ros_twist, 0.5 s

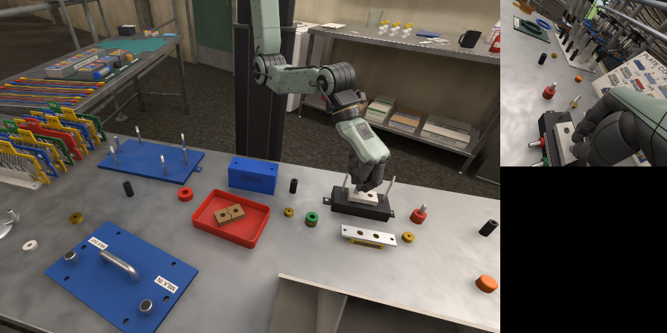R 538 372 91, 5 4 -100, 73 68 6, 0, tips 20 45 149, 30 61 150, 8 68 150, -13 51 70. Camera 1079 192 518, -77 -16 -62, -21 98 2

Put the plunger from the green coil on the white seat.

twist: {linear: {x: 0.000, y: 0.000, z: 0.000}, angular: {x: 0.00, y: 0.00, z: 0.00}}
gripper: {position: 0.004}
thumb: {thumb_x: 0.000, thumb_y: -0.011, thumb_z: 0.002}
index: {index_x: 0.000, index_y: 0.006, index_z: 0.001}
middle: {middle_x: 0.000, middle_y: 0.010, middle_z: 0.003}
ring: {ring_x: 0.000, ring_y: 0.000, ring_z: 0.000}
